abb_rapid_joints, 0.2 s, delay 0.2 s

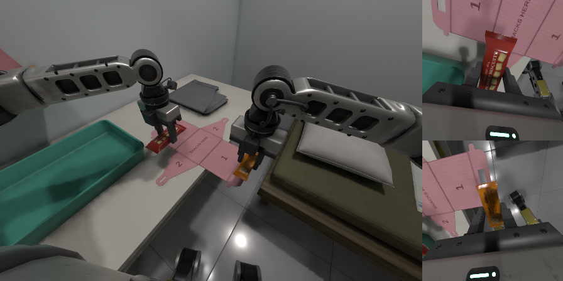R joints 81 23 -79 110 -96 100 -72, 370 -38 108, 0 0 -100, -38 -93 0, 35. L joints 88 53 -86 110 89 -93 36, 420 221 107, 0 0 -100, -35 -94 0, 45. Torso joints 337. Base. Head 11 46. Camera 119 16 431, 68 14 -72, 20 -98 0
T_ROB_R: MoveAbsJ [80.8,22.9,-78.9,110.0,-95.7,99.9,-72.1], vmax, fine, tool0;
T_ROB_R: g_MoveTo 34.5;
T_ROB_L: MoveAbsJ [87.7,53.3,-86.0,109.6,89.4,-92.6,35.9], vmax, fine, tool0;
T_ROB_L: g_MoveTo 44.7;
Set_torso [336.6];
Set_base [0.0,0.0,0.0];
Set_head [11.4,45.8];

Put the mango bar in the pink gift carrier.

T_ROB_R: MoveAbsJ [80.8,23.0,-78.9,110.3,-95.6,99.9,-71.9], vmax, fine, tool0;
T_ROB_R: g_MoveTo 30.0;
T_ROB_L: MoveAbsJ [87.8,53.5,-86.0,110.1,89.5,-92.6,36.2], vmax, fine, tool0;
T_ROB_L: g_MoveTo 40.0;
Set_base [79.4,0.0,0.0];
